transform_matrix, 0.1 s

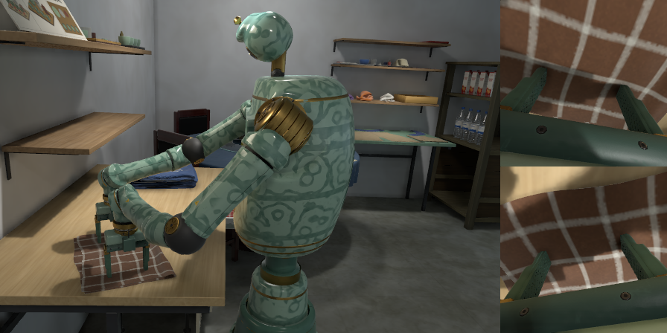R 547 -126 814, 1 1 -100, -90 -43 -1, 90. L 448 75 814, 0 0 -100, -90 -44 0, 90. Base. Camera 143 1056 1397, -3 -97 -26, -100 2 5
right matrix: 0.435 -0.901 0.005 0.547 -0.901 -0.434 0.009 -0.126 -0.006 -0.009 -1.000 0.814; gripper: 0.090
left matrix: 0.445 -0.896 0.004 0.448 -0.896 -0.445 -0.002 0.075 0.004 -0.003 -1.000 0.814; gripper: 0.090
base: 0.000 0.000 0.000

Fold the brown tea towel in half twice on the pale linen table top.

right matrix: 0.526 -0.850 0.010 0.553 -0.850 -0.526 0.016 -0.125 -0.008 -0.017 -1.000 0.813
left matrix: 0.536 -0.844 0.004 0.432 -0.844 -0.536 -0.002 0.065 0.003 -0.002 -1.000 0.812
